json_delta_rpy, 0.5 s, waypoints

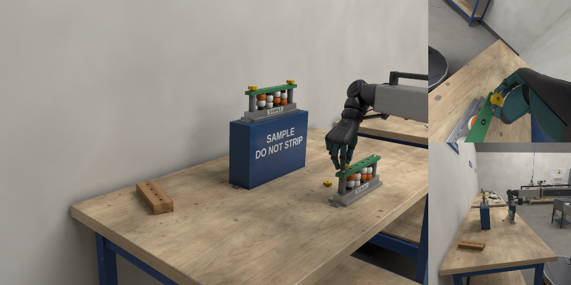R 669 -80 125, 0 -1 -100, -18 98 -1, 22, tips 15 29 122, 24 66 123, 6 65 123, -8 29 64, -17 31 57. Base. Camera -78 921 526, 79 -55 -27, -58 -82 0

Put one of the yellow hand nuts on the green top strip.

{"arm": {"position": {"x": -0.7, "y": -1.0, "z": -3.1}, "rotation": {"roll": -0.2, "pitch": -0.5, "yaw": -16.5}, "grip": 0.07, "thumb": {"thumb_x": 1.0, "thumb_y": 14.3, "thumb_z": -4.1}, "index": {"index_x": -1.2, "index_y": -8.7, "index_z": -1.9}, "middle": {"middle_x": 0.0, "middle_y": -6.3, "middle_z": -2.1}, "ring": {"ring_x": -0.3, "ring_y": 0.2, "ring_z": -1.1}, "little": {"little_x": 0.3, "little_y": 0.0, "little_z": 1.2}}, "base": {"forward": 0.0, "left": -0.1, "turn_left": 0.0}}
